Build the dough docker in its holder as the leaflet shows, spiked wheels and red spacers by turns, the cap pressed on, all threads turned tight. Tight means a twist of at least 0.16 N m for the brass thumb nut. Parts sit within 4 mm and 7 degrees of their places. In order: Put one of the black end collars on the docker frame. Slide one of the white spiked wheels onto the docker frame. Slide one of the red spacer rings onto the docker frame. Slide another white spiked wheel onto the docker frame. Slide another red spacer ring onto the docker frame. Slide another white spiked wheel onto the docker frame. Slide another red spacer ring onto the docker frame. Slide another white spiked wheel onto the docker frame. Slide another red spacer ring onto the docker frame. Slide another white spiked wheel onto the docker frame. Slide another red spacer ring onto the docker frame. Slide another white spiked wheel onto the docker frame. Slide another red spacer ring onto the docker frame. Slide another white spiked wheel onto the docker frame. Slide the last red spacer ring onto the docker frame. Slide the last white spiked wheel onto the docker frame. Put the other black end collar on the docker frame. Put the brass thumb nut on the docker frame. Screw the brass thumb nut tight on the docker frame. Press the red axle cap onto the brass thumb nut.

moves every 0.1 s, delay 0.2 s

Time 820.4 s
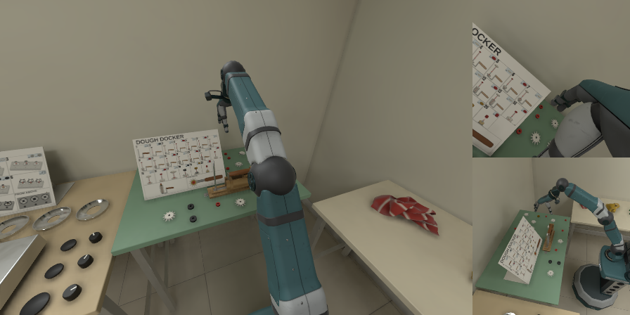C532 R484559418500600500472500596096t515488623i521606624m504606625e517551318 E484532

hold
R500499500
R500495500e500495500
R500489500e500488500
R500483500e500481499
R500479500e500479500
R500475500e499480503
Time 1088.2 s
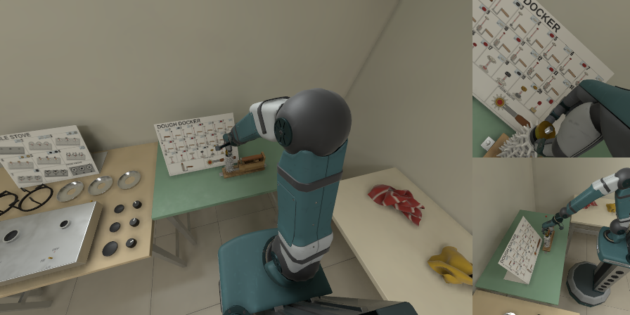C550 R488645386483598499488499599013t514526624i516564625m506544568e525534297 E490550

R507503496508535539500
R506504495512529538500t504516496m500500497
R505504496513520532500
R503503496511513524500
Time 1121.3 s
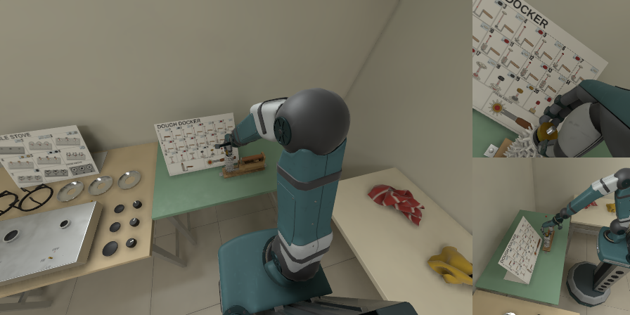C550 R488646386479598499493500600019t508527623i525559625m506564625e525534298 E490550

R503500500500508506500t505508499i499496499m500495499
Rt500499500i500501500m500501500
Rt501497500i500503500m500503500
Rt501495500i500505500m500505500
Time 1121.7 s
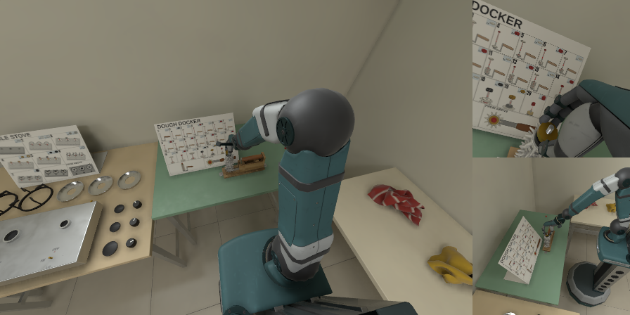C550 R488646386469595502506500600022t506525624i525560626m506565626e526534298 E490550

Rt505492500i500514499m500509499
Rt507494500i499513499m500506499
Rt506500501i499507500m500503500
hold
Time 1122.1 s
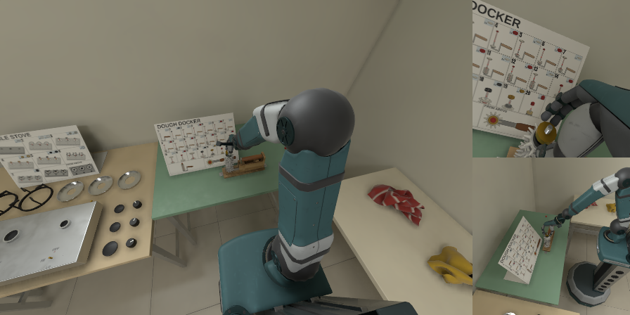C550 R488646386469595502506500600039t511518624i525572625m506573625e526534298 E490550

hold
Rt501502500i500499500
Rt501501500
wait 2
R499500501500495496500
R498500501501488490500
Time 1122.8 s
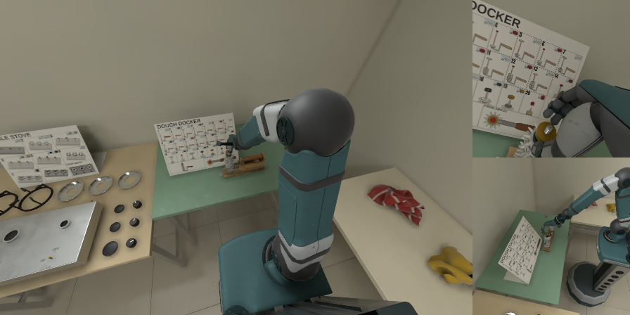C550 R488646386469595502506500600037t515521625i524573625m506573625e526534298 E490550

R496500501502479484500
R495499500503472479500
R495499499506468477500
R495500497508466478500
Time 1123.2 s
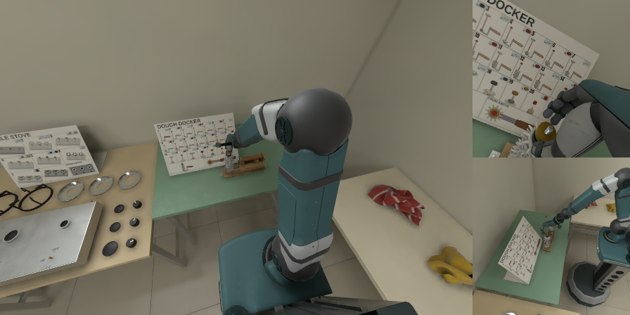C550 R488646386485599499485499599037t515521625i524573625m506573625e525535299 E490550

R495501496511467479500
R496501496512469481500
R497501496512475485500
R498500497510482489500t500506500i500495500m500495500
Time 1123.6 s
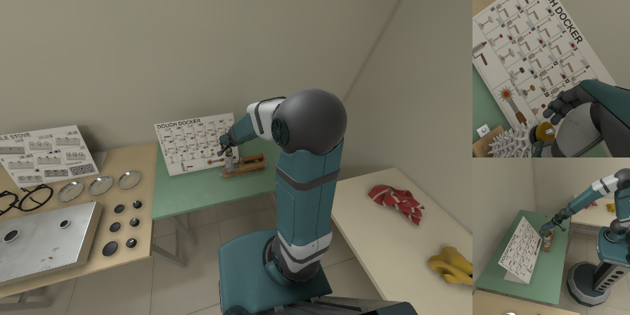C550 R487646386515598512441499581037t515521625i524573625m506573625e524535298 E490550

R499500498505491494500
R500500500502497498500t500502500i500495500m500495500
Rt500498500i500495500m500495500
Ri500495500m500495500
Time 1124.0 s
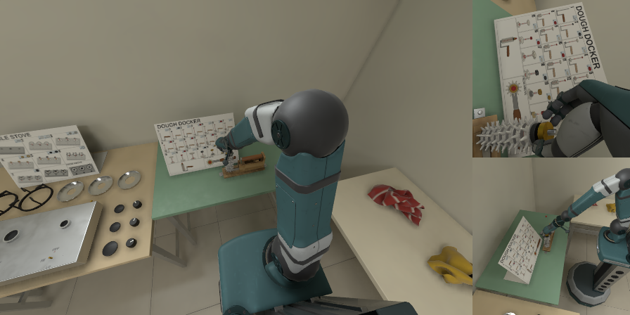C550 R487646385524593527425500566029t515525625i524569625m506569625e524534297 E490550

Ri500495500m500495500
Ri500495500m500495500
Ri500494500m500494500
Ri500494500m500500499
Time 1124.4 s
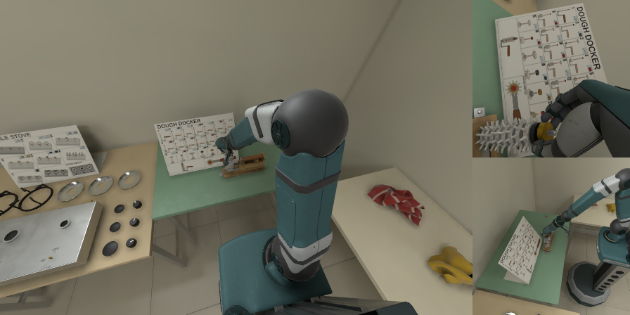C550 R487646386524593527425500566026t515522625i524563626m506563626e524534297 E490550

Rt501514497i499496498m500496497
Rt502526493i498492496m500491495
Rt502526493i498491496m500490496
R500499500499501501500t502522494
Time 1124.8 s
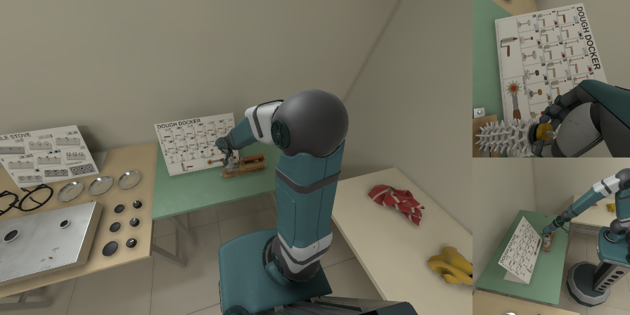C550 R487646385524593527425500566022t515524624i524560625m506561625e524534297 E490550

R500499501497505503500t502522494m499489496
R500499502494509506500t502523493i497489496
R501499503491516510500m499489495
R502498503490521513500t504526491i497488495m500487494
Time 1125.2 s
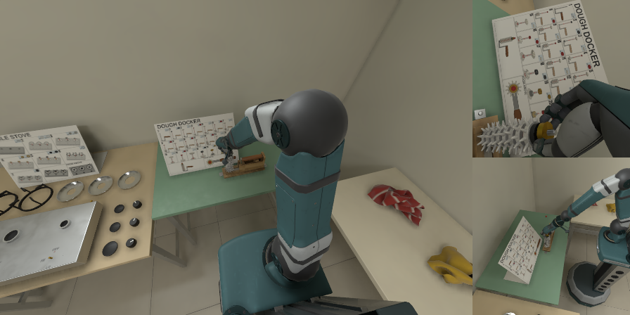C550 R487646386522595523428500569021t514524624i524560625m506561625e524534297 E490550

R504499503490525515500t506529490i498487495m500486494
R505499503490527517500t509530490i498487495m499485493
R505499502492528518500
R506499502494528518500t513530490m499484493
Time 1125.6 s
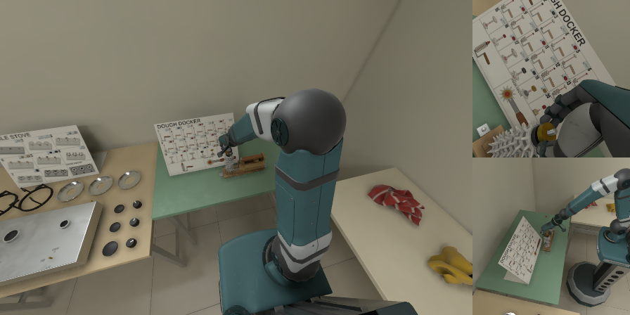C550 R487646386508600505452499588020t508525624i524559625m507562625e524535298 E490550

R507500501495527518500
R508501501497525518500i498491496m499482492
R508501500499520515500
R508501500499515511500t499517494i499496498m499486494
